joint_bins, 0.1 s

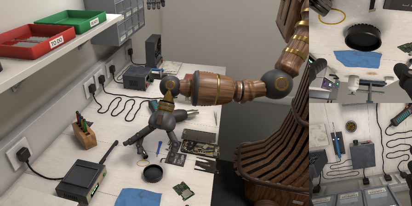R joints 89 -20 20 8 -111 -65, 703 30 1182, -7 12 -99, 3 99 12, 126, tips 0 -75 145, 23 74 147, 0 74 147, -23 74 147. L joints 18 31 71 -8 -82 -10, 549 637 826, 7 63 -78, -100 6 -4, 93, tips 0 56 145, 23 -103 129, 0 -54 147, -23 -103 129. Torso joints 787. Camera 370 1184 1402, 26 -80 -54, -96 -29 -3

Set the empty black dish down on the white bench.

127 128 129 128 127 128 255 128 128 128 128 128 128 128 128 128 128 128 128 126 127 136 127 121 128 187 128 128 128 128 128 128 128 128 128 128 128 128 128
